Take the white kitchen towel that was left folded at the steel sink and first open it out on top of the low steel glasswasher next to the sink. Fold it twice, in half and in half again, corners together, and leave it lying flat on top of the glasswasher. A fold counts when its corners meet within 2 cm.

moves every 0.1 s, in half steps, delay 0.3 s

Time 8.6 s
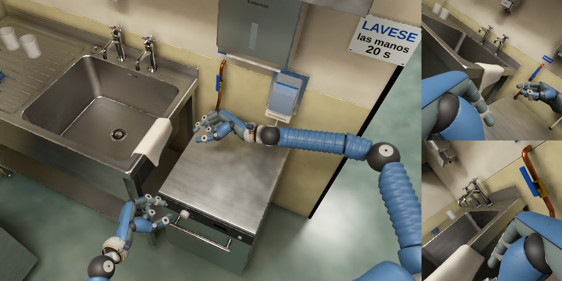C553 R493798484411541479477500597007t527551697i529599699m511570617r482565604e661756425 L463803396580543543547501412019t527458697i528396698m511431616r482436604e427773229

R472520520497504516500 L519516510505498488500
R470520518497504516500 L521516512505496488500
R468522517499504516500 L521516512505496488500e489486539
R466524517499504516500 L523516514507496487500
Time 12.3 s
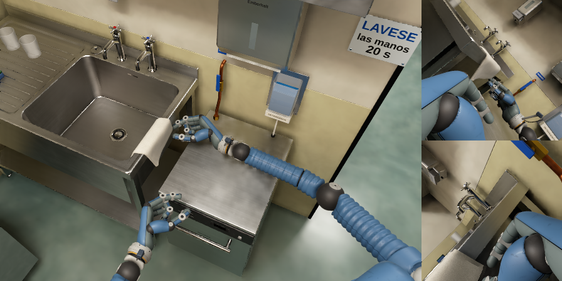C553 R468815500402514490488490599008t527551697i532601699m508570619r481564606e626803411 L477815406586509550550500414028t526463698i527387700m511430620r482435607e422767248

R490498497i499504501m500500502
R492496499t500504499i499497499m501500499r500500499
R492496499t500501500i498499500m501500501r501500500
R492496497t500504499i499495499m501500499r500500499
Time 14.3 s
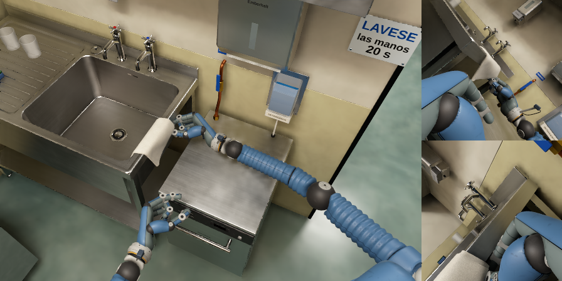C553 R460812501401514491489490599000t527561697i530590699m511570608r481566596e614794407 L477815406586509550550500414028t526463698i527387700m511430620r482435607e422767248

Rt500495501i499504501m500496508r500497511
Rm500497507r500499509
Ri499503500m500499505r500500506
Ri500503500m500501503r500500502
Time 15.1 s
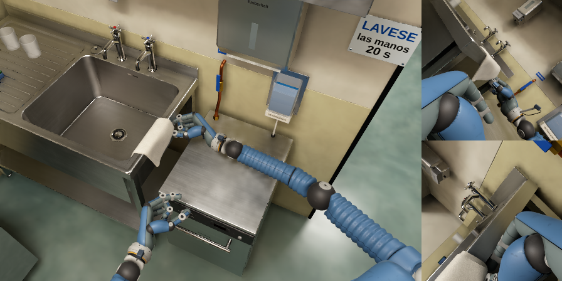C553 R460811501401514491489490599000t527555698i529594700m511568617r481565606e614795407 L477815406586509550550500414028t526463698i527387700m511430620r482435607e422767248

R507498493
R508506495
R508508495
hold
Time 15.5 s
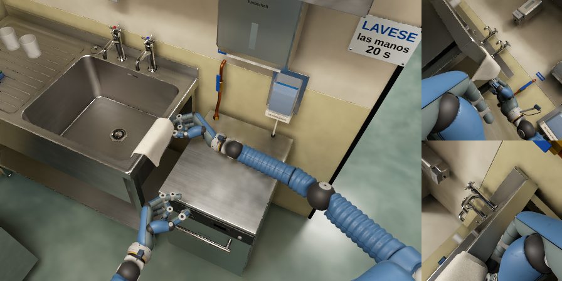C553 R460811501401514491489490599001t527555698i529595700m511570619r481564607e614795407 L477815406586509550550500414028t526463698i527387700m511430620r482435607e422767248

Ri500499500
Ri500498500
R507494493
hold
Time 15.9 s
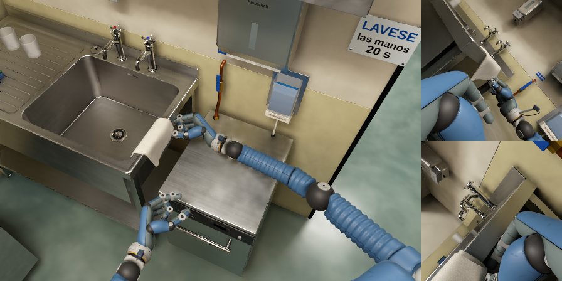C553 R461813501401514490489489599002t527555698i529597700m511570619r481564607e613795407 L477815406586509550550500414028t526463698i527387700m511430620r482435607e422767248

hold
R507496491
hold
hold
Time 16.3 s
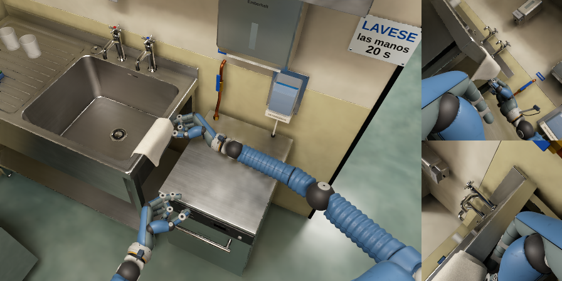C553 R461813501401514490489490599001t527555698i529595700m511570619r481564607e613794407 L477815406586509550550500414028t526463698i527387700m511430620r482435607e422767248

hold
R506506495t500497500i500502500
R510514497
R514518497
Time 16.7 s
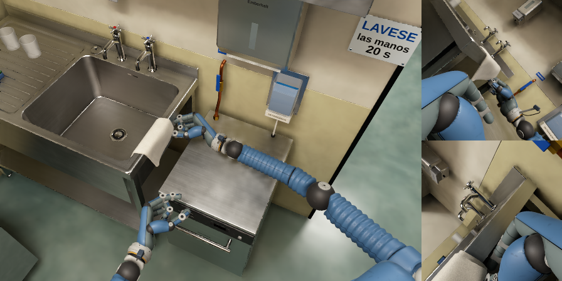C553 R461813502401514490489490599001t527555698i529595700m511570619r481564607e613794407 L477815406586509550550500414028t526463698i527387700m511430620r482435607e422767248

R520512496t500498500i500503500
R525508490
R529502488
R523498486
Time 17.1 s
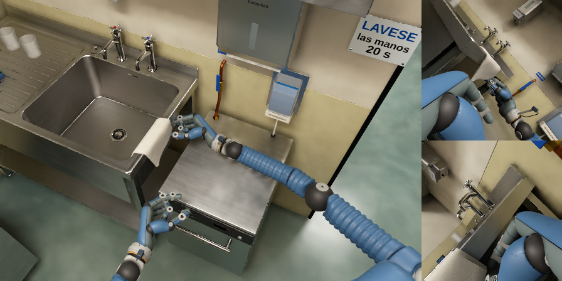C553 R462816502401514490489489599006t526552698i529597700m511570619r481564607e612795406 L477815406586509550551500414028t526463698i527387700m511430620r482435607e422767248

hold
hold
hold
hold
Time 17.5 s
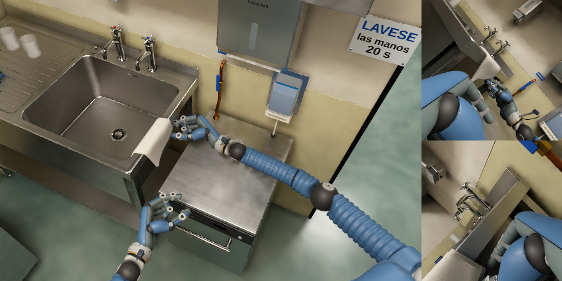C553 R465816502401514491489490599007t526551698i529599700m511570619r481564607e618799408 L477815406586509550550500414028t526463698i527387700m511430620r482435607e422767248

hold
hold
R506496495
hold
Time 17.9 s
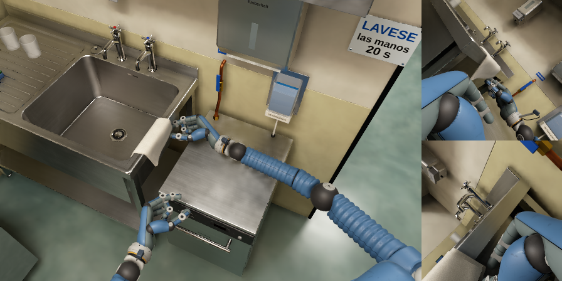C553 R465816501401514490489490599007t526551698i529599700m511570619r481564607e619799408 L477815406586509550551500414028t526463698i527387700m511430620r482435607e422767248

hold
R507498493
hold
hold
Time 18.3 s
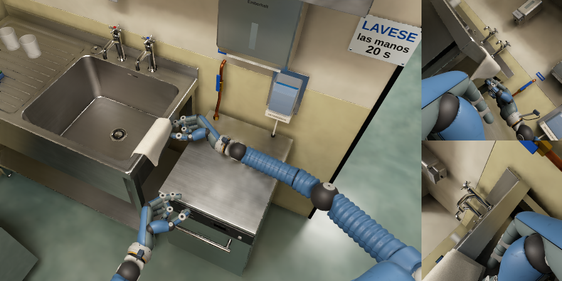C553 R465816502401514490489490599007t526551698i529599700m511570619r481564607e619799409 L477815406586509550550500414028t526463698i527387700m511430620r482435607e422767248

hold
R503496490500500502500t500498500i499502500
R499498488500500504500
R497500486
R495500484500500504500t500497500i500502500
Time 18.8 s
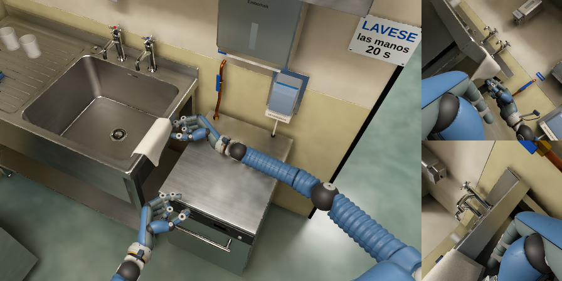C553 R465816502401514490489490599008t526551698i529600700m511570619r481564607e619799409 L477815406586509550550500414028t526463698i527387700m511430620r482435607e422767248

R495498484500500504500
R494498481499500506500
R493498485
R493496491
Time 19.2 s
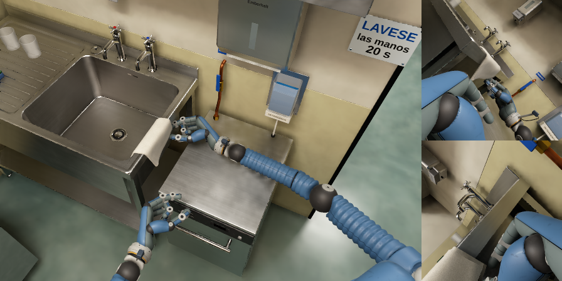C553 R464816500401512490489489599012t526548698i529601700m511570619r481564607e618800408 L477815406586509550551500414028t526463698i527387700m511430620r482435607e422767248

R494494497
R494490497
R499488494
R503484492
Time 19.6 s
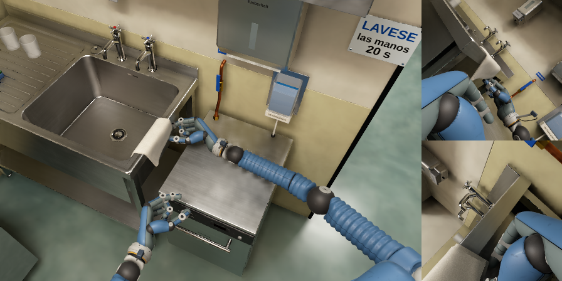C553 R462817499401510490489489599013t526547698i529602700m511570619r481564607e615801406 L477815406586509550551500414028t526463698i527387700m511430620r482435607e422767248

R507486489
R509486487
R511486487
R511484487
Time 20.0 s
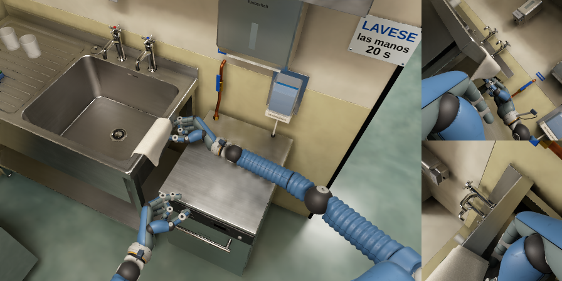C553 R460815500401510490489489599013t526547698i529602700m511570619r481564607e613799405 L477815406586509550550500414028t526463698i527387700m511430620r482435607e422767248

hold
hold
hold
hold
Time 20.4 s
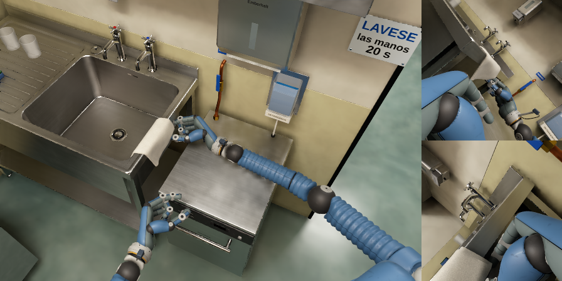C553 R461813499401510490489489599013t526547698i529602700m511570619r481564607e616801406 L477815406586509550550500414028t526463698i527387700m511430620r482435607e422767248

R505496492
hold
hold
hold
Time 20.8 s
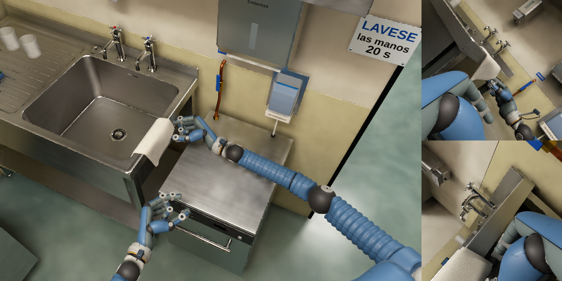C553 R461813499401510490489489599013t526547698i529602700m511570619r481564607e617801406 L477815406586509550551500414028t526463698i527387700m511430620r482435607e422767248

R505496492
hold
hold
R505496492
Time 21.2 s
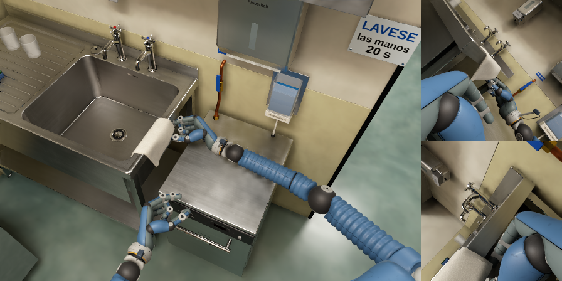C553 R461813499401510490489489599013t526547698i529602700m511570619r481564607e617801406 L477815406586509550550500414028t526463698i527387700m511430620r482435607e422767248

hold
R505496492500498500500i499501500
R505498492500496500500
R506496495500494500500t501498500i500502500
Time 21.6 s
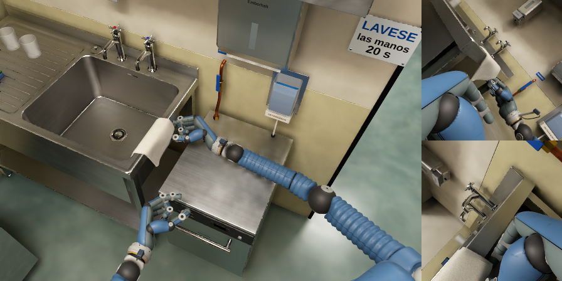C553 R461813498401510490489489599013t526547698i529602700m511570619r481564607e617801406 L477815406586509550550500414028t526463698i527387700m511430620r482435607e422767248

R507496493500492500500t500498500
R506494495500492498500t500498500i500503500
R507498493500492498500
R508494495500494498500
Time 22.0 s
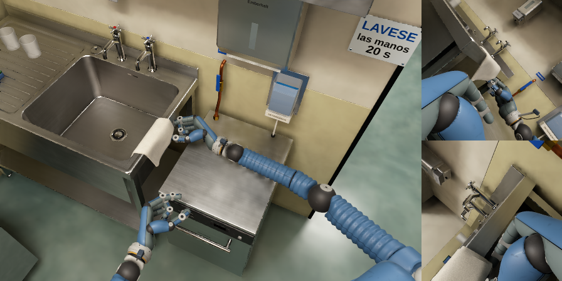C553 R461813498401510488487489599015t526546698i528603700m511570619r481564607e616799407 L477815406586509550551500414028t526463698i527387700m511430620r482435607e422767248

hold
hold
hold
hold
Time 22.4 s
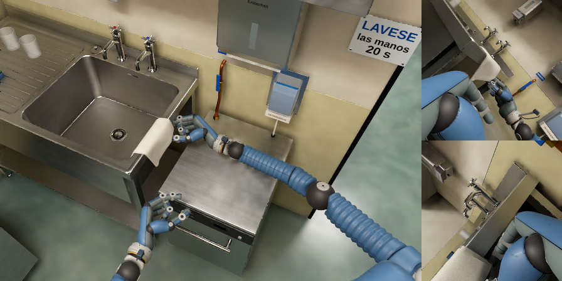C553 R462813498402510483482489598017t526545698i528605700m511570619r481564607e613794407 L477815406586509550551500414028t526463698i527387700m511430620r482435607e422767248

hold
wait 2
R507498493494500501500
R507500493488500503500
R507502493482500504500
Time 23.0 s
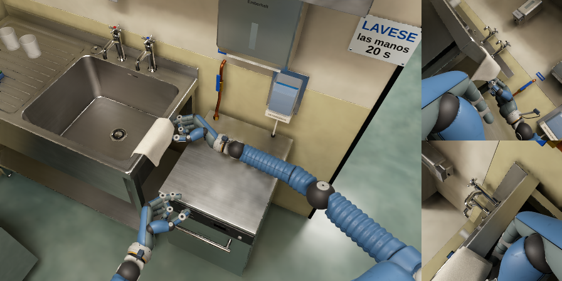C553 R462813498402511483482489598017t526545698i528605700m511570619r481564607e613793407 L477815406586509550550500414028t526463698i527387700m511430620r482435607e422767248

R507502493482500504500
R506502495482500504500
R506502495484500503500
R505498492488500501500
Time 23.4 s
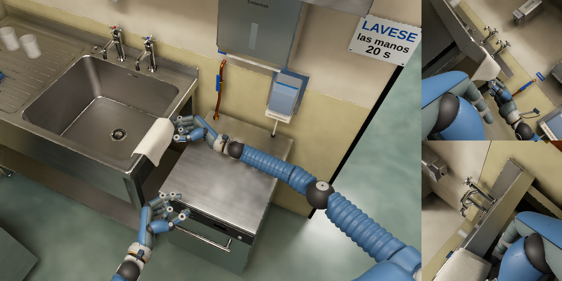C553 R462814498402507482482498598017t526545698i528605700m511570619r481564607e613793407 L477815406586509550550500414028t526463698i527387700m511430620r482435607e422767248

R507492491
R507488489502500502500
R507486489508500503500
R507486489510500505500
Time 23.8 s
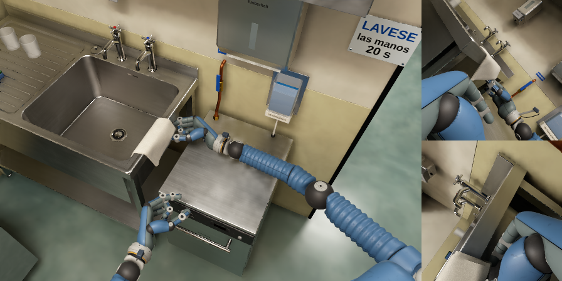C553 R461814498402504481482505598017t526545698i528605700m511570619r481564607e612791407 L477815406586509550550500414028t526463698i527387700m511430620r482435607e422767248

R507484489510500505500
R509486489
R509490491
hold
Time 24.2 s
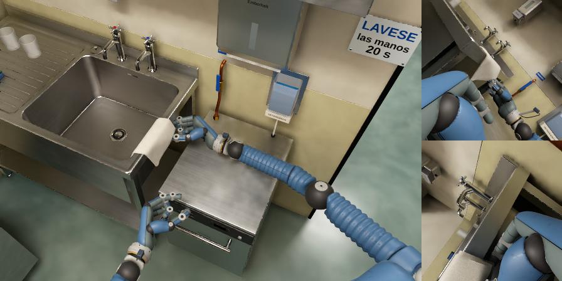C553 R461813498402503481481501598017t526545698i528605700m511570619r481564607e612792406 L477815406586509550550500414028t526463698i527387700m511430620r482435607e422767248

hold
hold
hold
hold
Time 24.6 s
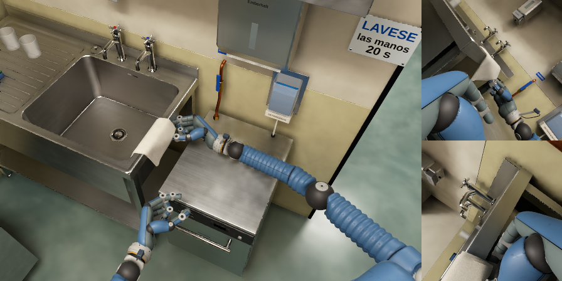C553 R461812498402502481481499598017t526545698i528605700m511570619r481564607e612793406 L477815406586509550550500414028t526463698i527387700m511430620r482435607e422767248

hold
hold
hold
R507496491502502502500t500502500i500498500
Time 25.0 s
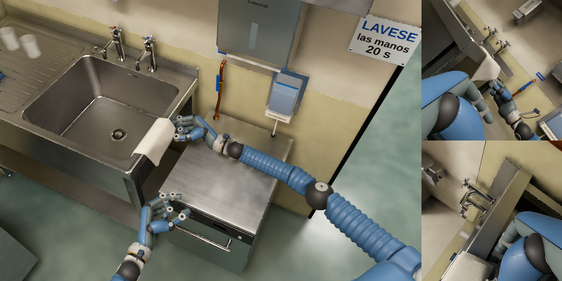C553 R461812498402502481481499598017t526545698i528605700m511570619r481564607e612793406 L477815406586509550550500414028t526463698i527387700m511430620r482435607e422767248

R507498489t500505500i500495500
R507498487t500506499i500494499m500500499r500500499
R507496487i500496500m499500500r500501500
R509494489t501504499i501495499r500500499
R511494491t501509498i502490498m500500496r500500496
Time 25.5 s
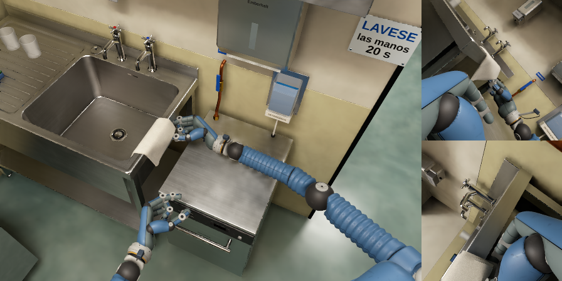C553 R461812498402502482482498598012t526548698i528602700m511570619r482564606e612794406 L477815406586509550550500414028t526463698i527387700m511430620r482435607e422767248

R511494493t501516496i502484495m501499495r500500495
R512494495t501518495i502483494m500499495r500500495
R512496497t501513496m500500495r500500495
R512496497i502490497m500500495r500501495
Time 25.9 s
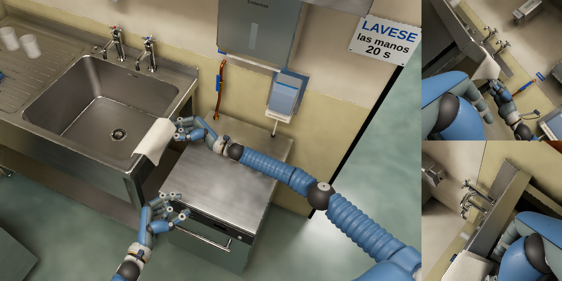C553 R462812497402501482482498598000t527556696i530592698m511570616r482565603e614795407 L477815406586509550550500414028t526463698i527387700m511430620r482435607e422767248

R512494497t501511497m500500495r500501496
R512494497i502489497m500500495r500501496
R512494497t501512496i502488496m500500495r500501496
R512496495t501513496m500500495r500501496
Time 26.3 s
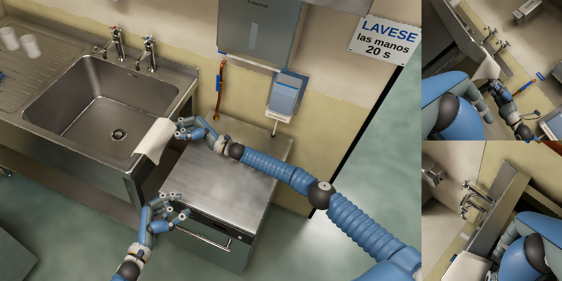C553 R462811498402501482482498598000t528563695i531587697m511570610r481566597e615795408 L477815406586509550550500414028t526463698i527387700m511430620r482435607e422767248

Ri502487496m500501496r500502497
Rm500502497
Rt501514495r500502499
Rt501515495i502487495
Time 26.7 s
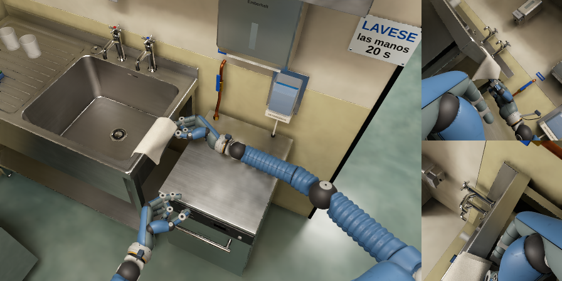C553 R464811498402501482482498598000t528563696i531587698m511570603r481567592e616795408 L477815406586509550550500414028t526463698i527387700m511430620r482435607e422767248

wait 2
R515482483504496494500i502486495
R526468474507494487500
R539454467510492479500
R543450462510490475500t501516495
R542446457514486475500
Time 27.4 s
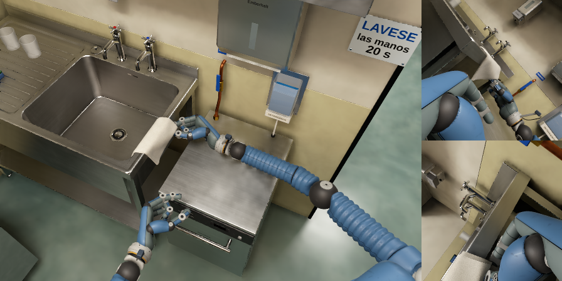C553 R464811498402502482482498598000t528562696i531586698m511572601r481569590e618795409 L477815406586509550550500414028t526463698i527387700m511430620r482435607e422767248

R536436459520486474500
R531424461526484474500
R527410460530484472500t501516495
R523400460532484473500
